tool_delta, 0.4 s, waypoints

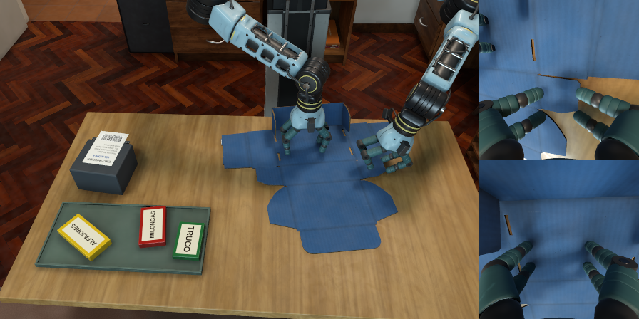R 154 786 796, 0 100 0, 100 0 6, 75, tips 19 -46 131, 19 45 131, -19 46 131, -19 -47 131. L 326 793 720, -31 95 -3, 95 32 8, 38, tips 19 28 112, 19 -27 111, -19 -26 111, -19 28 112. Base. Camera 802, -2 73 69, 100 2 0

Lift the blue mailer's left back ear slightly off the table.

R501500508500500500502t500502501i500503500m500500501r500503500 L500465475512500500491t500495498i500505498m500505498r500495498 B500500500
